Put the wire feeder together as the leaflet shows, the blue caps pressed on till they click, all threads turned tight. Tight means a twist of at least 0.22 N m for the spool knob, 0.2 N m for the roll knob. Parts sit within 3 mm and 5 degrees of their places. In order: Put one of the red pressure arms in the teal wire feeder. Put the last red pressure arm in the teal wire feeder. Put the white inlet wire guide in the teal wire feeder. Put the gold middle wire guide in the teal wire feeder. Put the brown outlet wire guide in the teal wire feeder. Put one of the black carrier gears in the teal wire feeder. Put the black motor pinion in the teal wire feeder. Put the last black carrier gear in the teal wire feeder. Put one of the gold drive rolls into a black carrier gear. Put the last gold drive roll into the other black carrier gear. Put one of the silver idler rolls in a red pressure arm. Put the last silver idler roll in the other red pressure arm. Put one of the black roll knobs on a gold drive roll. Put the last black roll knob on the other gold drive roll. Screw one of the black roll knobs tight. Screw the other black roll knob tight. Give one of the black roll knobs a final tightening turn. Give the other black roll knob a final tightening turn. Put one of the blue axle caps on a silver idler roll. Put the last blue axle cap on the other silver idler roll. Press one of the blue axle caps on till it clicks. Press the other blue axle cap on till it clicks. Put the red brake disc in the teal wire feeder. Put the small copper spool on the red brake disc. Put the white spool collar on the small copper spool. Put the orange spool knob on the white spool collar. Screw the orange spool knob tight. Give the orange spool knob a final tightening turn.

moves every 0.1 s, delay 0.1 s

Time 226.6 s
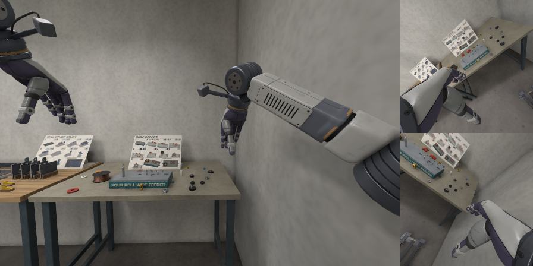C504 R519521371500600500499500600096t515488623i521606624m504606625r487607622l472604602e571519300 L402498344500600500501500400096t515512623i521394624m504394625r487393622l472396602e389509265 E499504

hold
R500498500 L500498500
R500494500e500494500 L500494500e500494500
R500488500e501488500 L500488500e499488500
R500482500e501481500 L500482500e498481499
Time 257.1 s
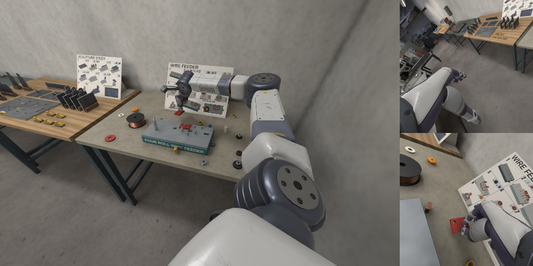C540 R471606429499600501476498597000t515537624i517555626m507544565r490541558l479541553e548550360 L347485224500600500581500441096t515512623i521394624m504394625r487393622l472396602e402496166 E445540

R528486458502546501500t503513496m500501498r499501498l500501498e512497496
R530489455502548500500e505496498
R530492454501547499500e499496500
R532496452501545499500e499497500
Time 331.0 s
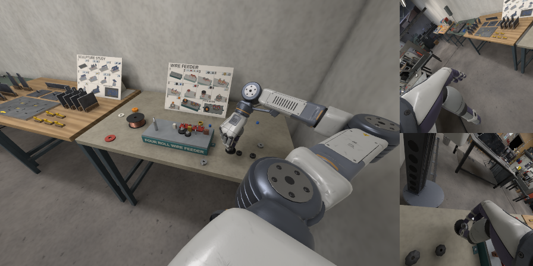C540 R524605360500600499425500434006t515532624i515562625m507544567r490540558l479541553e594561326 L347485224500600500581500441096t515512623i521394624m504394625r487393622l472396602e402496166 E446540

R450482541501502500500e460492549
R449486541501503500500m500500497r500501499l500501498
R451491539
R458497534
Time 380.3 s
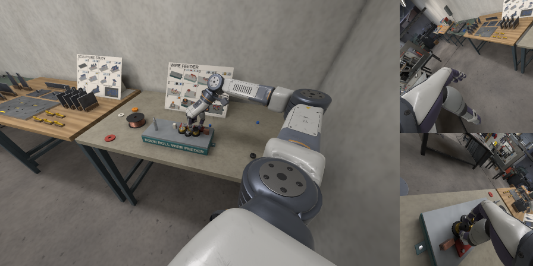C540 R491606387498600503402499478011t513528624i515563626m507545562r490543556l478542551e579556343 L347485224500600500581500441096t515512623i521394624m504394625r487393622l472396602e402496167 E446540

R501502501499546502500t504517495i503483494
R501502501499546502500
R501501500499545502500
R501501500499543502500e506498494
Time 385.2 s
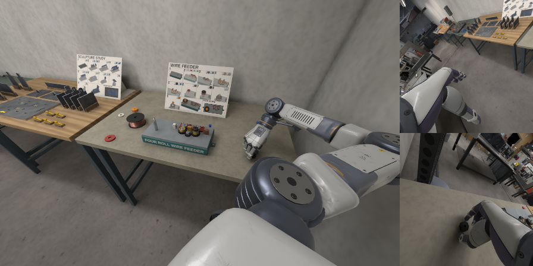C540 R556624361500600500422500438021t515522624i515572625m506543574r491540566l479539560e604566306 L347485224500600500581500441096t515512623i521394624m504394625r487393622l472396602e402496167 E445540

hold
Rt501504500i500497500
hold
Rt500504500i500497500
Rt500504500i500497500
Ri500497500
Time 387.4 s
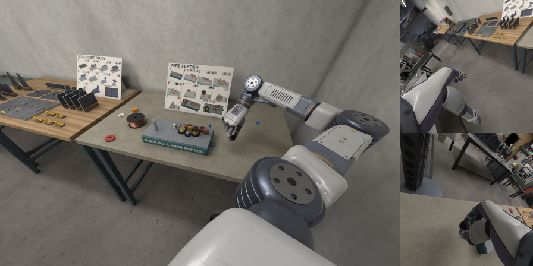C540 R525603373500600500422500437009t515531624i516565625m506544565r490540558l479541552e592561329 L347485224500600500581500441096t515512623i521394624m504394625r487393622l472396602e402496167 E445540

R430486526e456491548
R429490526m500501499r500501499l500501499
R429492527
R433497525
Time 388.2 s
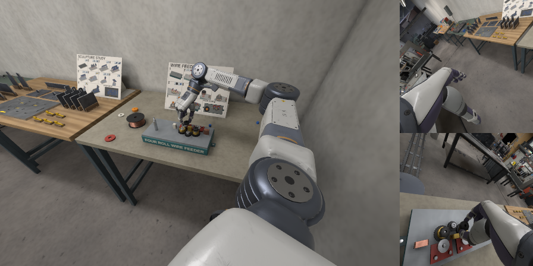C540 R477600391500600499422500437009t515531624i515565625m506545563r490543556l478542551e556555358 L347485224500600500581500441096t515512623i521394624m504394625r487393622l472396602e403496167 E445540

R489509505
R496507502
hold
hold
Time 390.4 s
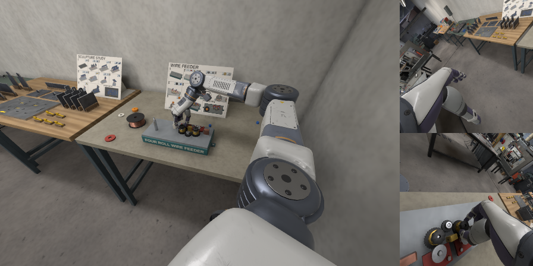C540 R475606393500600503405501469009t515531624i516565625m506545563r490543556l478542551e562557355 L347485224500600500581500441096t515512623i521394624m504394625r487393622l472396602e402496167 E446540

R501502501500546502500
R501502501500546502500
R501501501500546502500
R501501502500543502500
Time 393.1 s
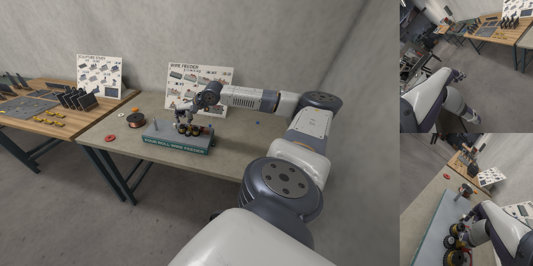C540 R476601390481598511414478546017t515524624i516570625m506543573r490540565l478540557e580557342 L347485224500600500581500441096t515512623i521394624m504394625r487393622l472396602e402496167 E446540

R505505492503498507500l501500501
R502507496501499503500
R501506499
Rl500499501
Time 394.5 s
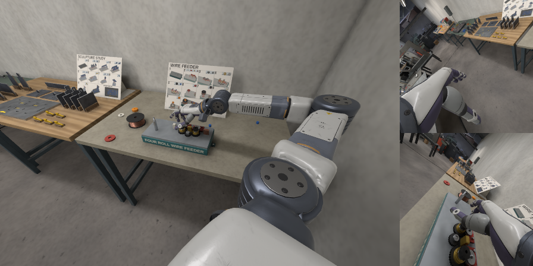C540 R478602388472595515415468542032t570571599i519629610m503607626r486582621l473556598e586556336 L347485224500600500581500441096t515512623i521394624m504394625r487393622l472396602e402496167 E445540

Rt490514489i502502499m501511491r500515489l496527487
Rt496498502i496484514m500487510r500496503l501507495
Rt496482511i491453526m499444521r502467516l502486509
Rt486467514i493424522m501406496r505420503l509448511
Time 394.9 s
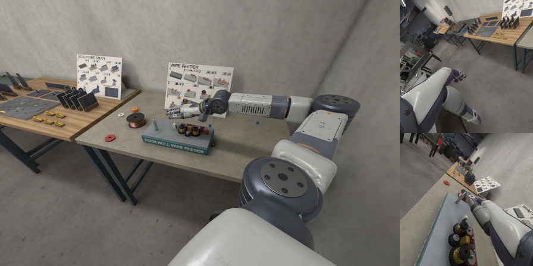C540 R478602388472595515415468542020t558600577i523630610m504641613r483635607l460617591e586556336 L347485224500600500581500441096t515512623i521394624m504394625r487393622l472396602e402496167 E445540

Rt474457506i497428508m502414462r506413468l516426484
Rt471460495m502453450r505443447l514443461
Rt479475493i501481496m501488469l511477460
Rt489487495i500496499m501499490
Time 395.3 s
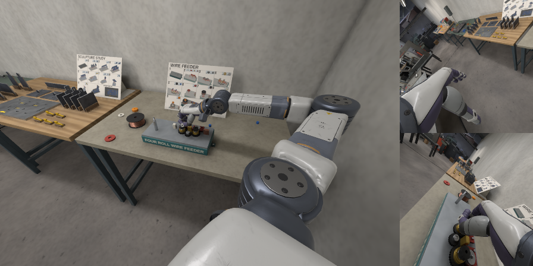C540 R478602388472595515415468542000t530553584i517551626m506544580r490541575l476539571e586556336 L347485224500600500581500441096t515512623i521394624m504394625r487393622l472396602e402496167 E445540

Rt495495499i500496499m500500498r500500496
R499502499t498498499
R499508498r500500499
R497512499500500501500t499499499
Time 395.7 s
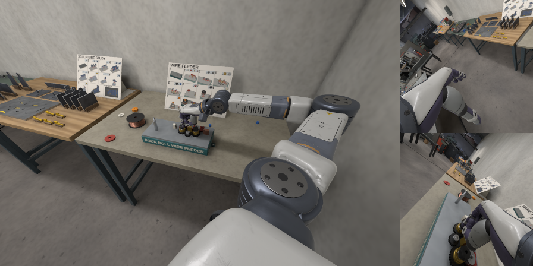C540 R478603387471595515415468542000t522545581i517548625m506544575r490541566l477539560e586556336 L347485224500600500581500441096t515512623i521394624m504394625r487393622l472396602e402496167 E445540

R491510502
R486505506
R484501509
R488500511i500502501
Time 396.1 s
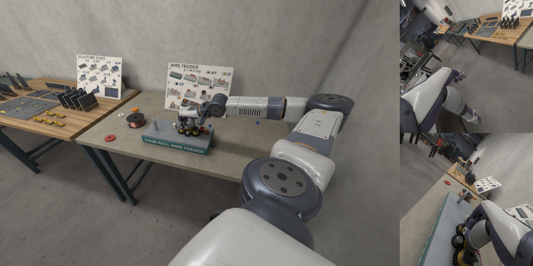C540 R475606388471595514415467542000t521544580i518546624m506544575r490540566l478539560e584556339 L347485224500600500581500441096t515512623i521394624m504394625r487393622l472396602e402496167 E445540

R493500514i499505502
R498500517i499506502
R505500518i499505502
R511500515i499503501
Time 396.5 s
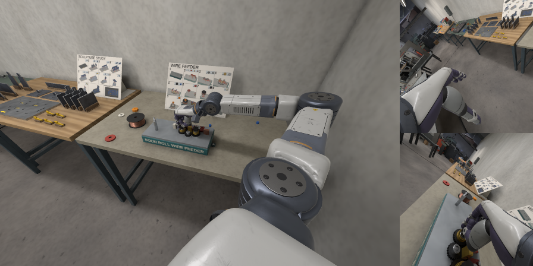C540 R471606393471594514415467542000t521544580i517549625m506544575r490540566l478539560e580557343 L347485224500600500581500441096t515512623i521394624m504394625r487393622l472396602e403496167 E445540

R516500509
R516500502
R515500496
R512501491
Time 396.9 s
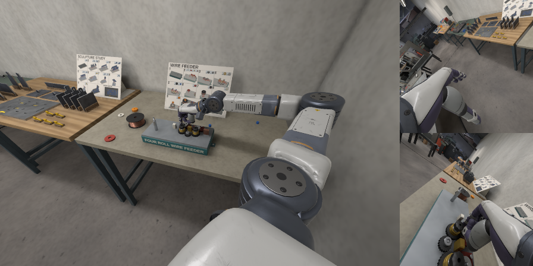C540 R476606396471594515416467542000t521544580i516554626m506544575r490540566l478539560e582556341 L347485224500600500581500441096t515512623i521394624m504394625r487393622l472396602e402496166 E445540

R508501486e511501491
R502500482i501494498e507503494
R495500480i501493498
R487499481i501494498
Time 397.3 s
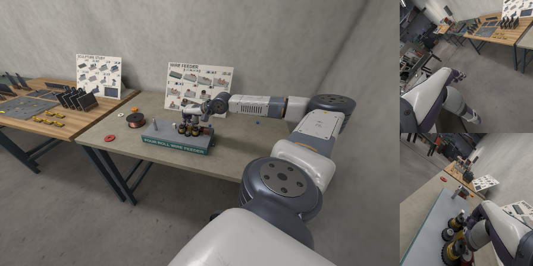C540 R480606393471594516416467543000t521544580i517552626m506544575r490540566l478539560e585557336 L347484224500600500581500441096t515512623i521394624m504394625r487393622l472396602e402496166 E446540

R481500486i500498499
R481500496i500498500
R484501504
R489501510
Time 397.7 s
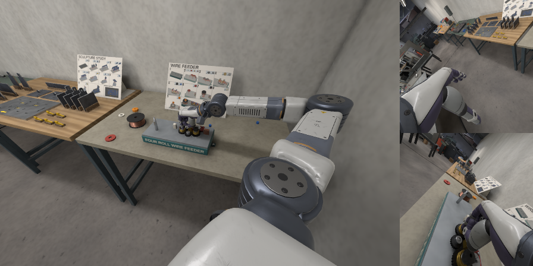C540 R474606389471595515416467542000t521544580i518543622m506544575r490540566l478539560e583557340 L347485224500600500581500441096t515512623i521394624m504394625r487393622l472396602e403496167 E446540

R494500513i499502501
R498500516i499505502
R505500519t500501500
R512501519i499506502
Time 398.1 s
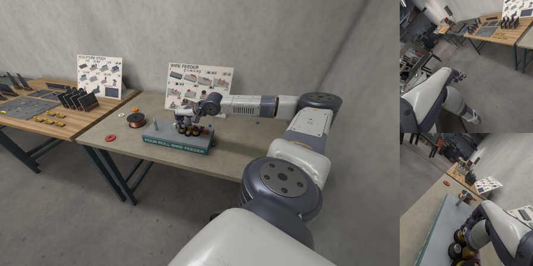C540 R471606393471594514415467542000t521543581i518545623m506544575r490540566l478539560e580557343 L347485224500600500581500441096t515512623i521394624m504394625r487393622l472396602e403496168 E445540

R518501513i499503501
R519501503i500501500
R517500495
R512500490i500497499
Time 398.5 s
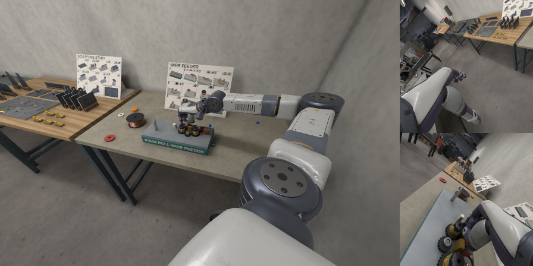C540 R476606396470594515416467543000t521544580i516552626m506544575r490540566l478539560e583556340 L347485224500600500581500441096t515512623i521394624m504394625r487393622l472396602e402496166 E445540

R507500485
R502500483i500499500
R495500481i500498499
R488500483
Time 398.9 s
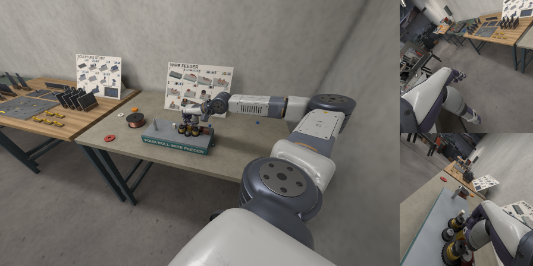C540 R479606392471594515416467543000t521544580i518546624m506544575r490540566l478539560e585556336 L347484224500600500581500441096t515512623i521394624m504394625r487393622l472396602e402496166 E446540

R484500490i500501500
R484501498i499503501
R486501504
R489501510
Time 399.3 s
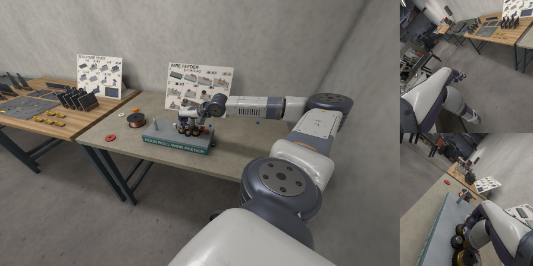C540 R475606389471594515416467542000t521544580i518543622m506544575r490540566l478539560e584556339 L347485224500600500581500441096t515512623i521394624m504394625r487393622l472396602e403496167 E446540

R493500514i499505502
R498500517i499506502
R505500519i499507502
R512501516i499505502
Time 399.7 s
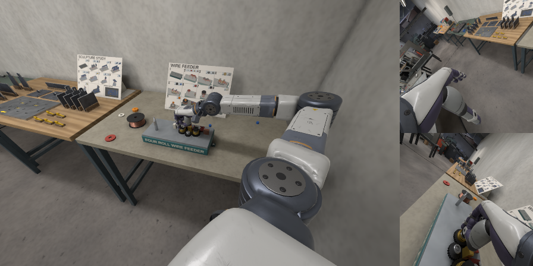C540 R471606393471595514415467542000t521544580i517549624m506544575r490540566l478539560e580556343 L347485224500600500581500441096t515512623i521394624m504394625r487393622l472396602e403496167 E446540

R516500510i500499500
R516499502i500496499
R514499496i501494498
R511500490i501492497
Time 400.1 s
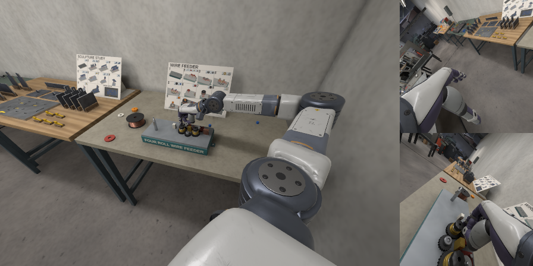C540 R476606396471594515416467542000t521544580i516553626m506544575r490540566l478539560e583556340 L347485224500600500581500441096t515512623i521394624m504394625r487393622l472396602e402496167 E445540

R507501486i502491497
R502500482i502489496e507501494
R495500480i501493497e503503497
R488500483
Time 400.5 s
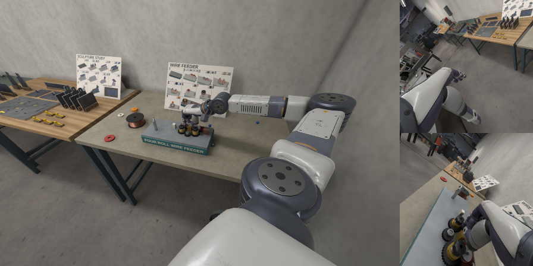C540 R479606391470594515416467543000t521544580i518544623m506544575r490540566l478539560e585556337 L347484224500600500581500441096t515512623i521394624m504394625r487393622l472396602e402496166 E445540

R486501492i499503502
R485500499i499505502
R487500504
R488500509i499506503
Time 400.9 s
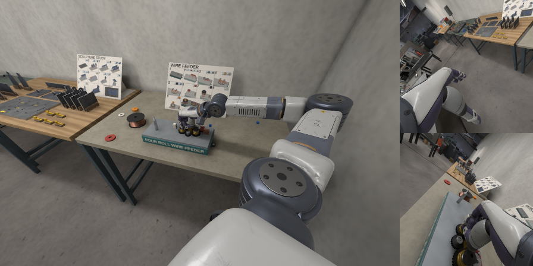C540 R474606389471595515415467542000t521544580i518541622m506544575r490540566l478539560e583556340 L347484224500600500581500441096t515512623i521394624m504394625r487393622l472396602e402495167 E446540

R492500514i499508503
R497500517i499508503
R505501518
R511501515i498506502
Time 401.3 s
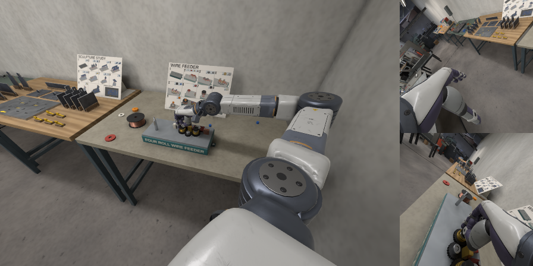C540 R471606392471595514415467542000t521544580i518548624m506544575r490540566l478539560e581557343 L347485224500600500581500441096t515512623i521394624m504394625r487393622l472396602e403496167 E445540

R515500509i499499500
R515499502i500497499
R514500496i501494498
R511501493i501493498
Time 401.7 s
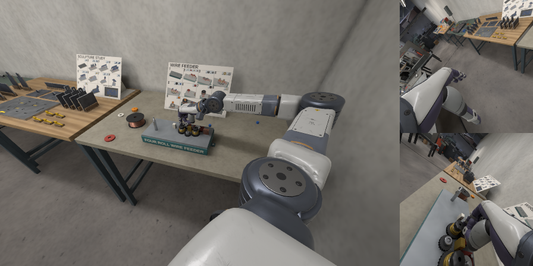C540 R476606396471594515416467542000t521544580i516554626m506544575r490540566l478539560e583556340 L347484224500600500581500441096t515512623i521394624m504394625r487393622l472396602e402495167 E445540

R507501493i501493498
Ri501490497
Ri501493497
R498500498
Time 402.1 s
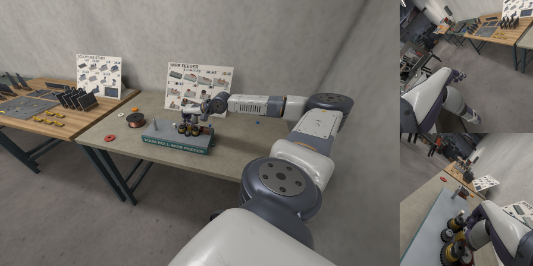C540 R479606395471594515416467543000t521544580i517550625m506544575r490540566l478539560e584556338 L347484224500600500581500441096t515512623i521394624m504394625r487393622l472396602e402496167 E445540

R498500498i501496498
Ri500498499
R500500494i501496499
R500500489500500499500
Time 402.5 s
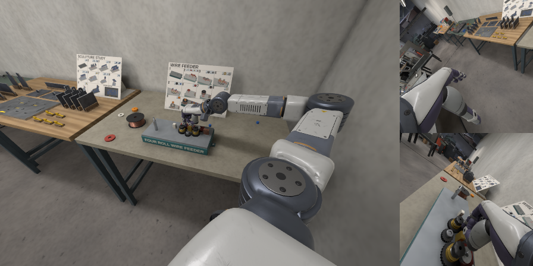C540 R479606395471594515416467543000t521544580i518546623m506544575r490540566l478539560e585556338 L347484224500600500581500441096t515512623i521394624m504394625r487393622l472396602e402496167 E445540

R497500485i501494498
R493500485i501494498
R489500490i500501501
R486500495i499503501
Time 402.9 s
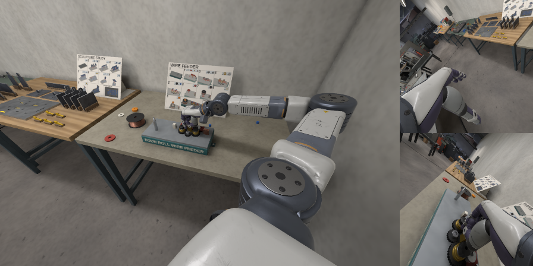C540 R478606390472595515415468543000t521544580i518542622m506544575r490540566l478539560e585555338 L347485224500600500581500441096t515512623i521394624m504394625r487393622l472396602e402496167 E446540

R485500501i499503501
R485500506i499503501
R488500513500500500500i499505502
R494500518i499506502
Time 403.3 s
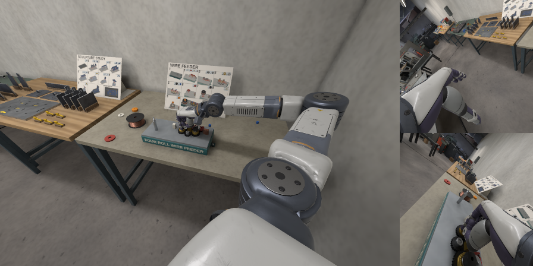C540 R473606389472595514415468543000t521543581i518541622m506544575r490540566l478539560e582556341 L347484224500600500581500441096t515512623i521394624m504394625r487393622l472396602e402496167 E445540

R502500520i499506502
R510501519i499506502
R516501514i499506502
R518500507
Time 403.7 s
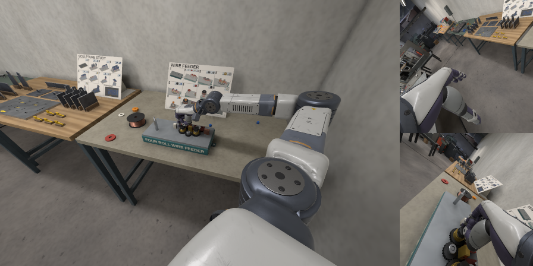C540 R473606395472595514415468543000t521544580i517551625m506544575r490540566l478539560e581556342 L347485224500600500581500441096t515512623i521394624m504394625r487393622l472396602e403495167 E446540

R516499499i499500500
R513500493i499500500
R509500489i500498499
R505501485
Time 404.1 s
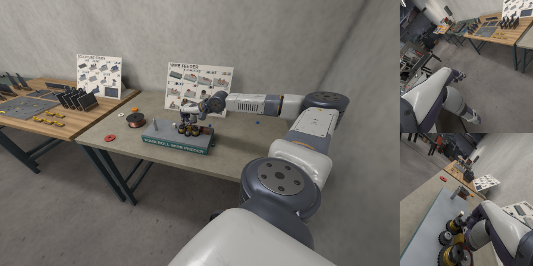C540 R479606395472595515415468543000t521544580i516556627m506544575r490540566l478539560e584555338 L347485224500600500581500441096t515512623i521394624m504394625r487393622l472396602e403496167 E445540

R498500483i501494499e506503496
R491500482i501494499
R484500484i501494499
R481500491i501497499
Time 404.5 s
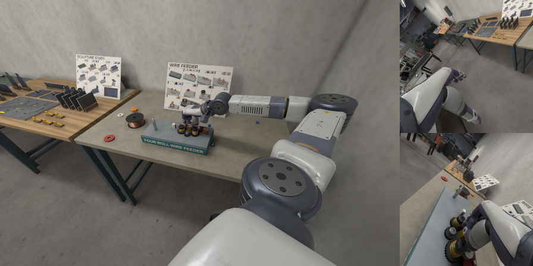C540 R478606390472595515416468543000t521544580i518546624m506544575r490540566l478539560e584556337 L347484224500600500581500441096t515512623i521394624m504394625r487393622l472396602e402496167 E445540

R482501500i500501500
R485501507i499502501
R490501512i499504502
R495501517i498507503
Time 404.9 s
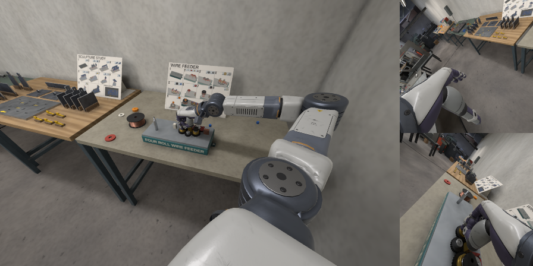C540 R473606389472595514415468543000t521544580i519539621m506544575r490540566l478539560e582556341 L347485224500600500581500441096t515512623i521394624m504394625r487393622l472396602e402496167 E446540

R502500520i499506503
R509501522i498508503
R515501516i499505501
R518500507
